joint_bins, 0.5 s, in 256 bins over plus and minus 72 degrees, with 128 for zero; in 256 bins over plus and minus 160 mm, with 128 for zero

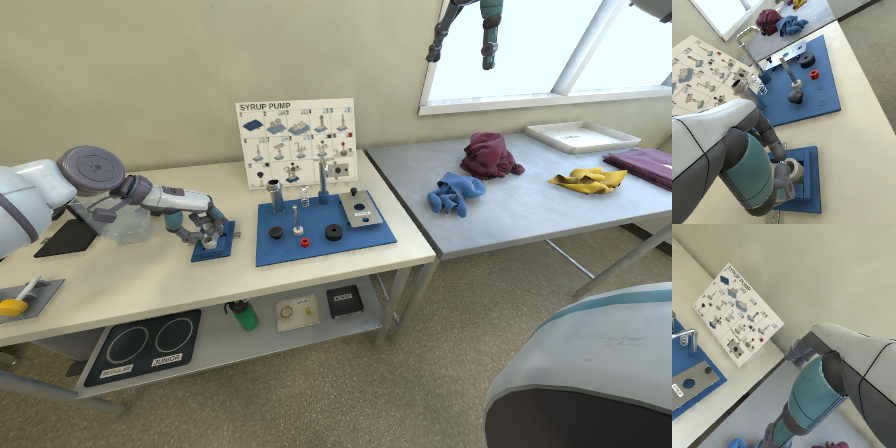R joints 40 99 21 97 97 -82 10, 600 -620 411, 0 0 -100, 100 0 0, 119, tips 21 -14 152, 30 130 154, 6 130 155. L joints 121 37 -97 90 114 -53 -42, 762 22 46, 0 0 -100, -7 100 0, 0, tips 24 -44 134, 27 -71 136, 9 -55 84. Torso joints 390. Base. Camera 220 -45 478, 62 -40 -68, -54 -84 0

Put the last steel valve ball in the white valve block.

128 128 128 128 128 128 128 255 128 128 128 128 128 128 128 128 128 127 128 128 127 127 129 127 0 128 128 128 128 128 128 128 128 128 128 128 128 128
